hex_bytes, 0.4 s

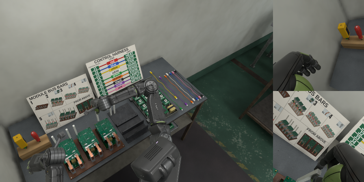R -204 1095 707, 0 100 0, -57 0 82, 0, tips 15 36 124, 16 57 125, 7 45 63, -10 42 56, -22 42 51. L -376 959 313, 0 100 0, 99 0 -13, 65, tips 15 -6 124, 21 -87 125, 4 -87 125, -13 -87 122, -28 -90 109. Base. Camera 1339, 4 78 63, 100 -5 0

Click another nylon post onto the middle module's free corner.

B157DA82A800800800FFF8008008008008008008008008008008008008008008007FC7FE800800800800509800800800800800800800800800800800800800800800800800800
